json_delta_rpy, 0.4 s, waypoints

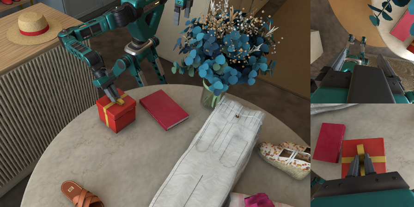R 331 -590 938, 58 0 -81, 1 -100 1, 17. L 342 -59 1128, 0 0 -100, 0 -100 0, 94. Camera 964 -1194 1800, -39 58 -72, 81 59 4

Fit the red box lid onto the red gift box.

{"right": {"position": {"x": -0.8, "y": 0.3, "z": -8.2}, "rotation": {"roll": 0.2, "pitch": 0.8, "yaw": 0.0}, "grip": 0.00}, "left": {"position": {"x": 0.2, "y": -0.2, "z": -0.3}}}
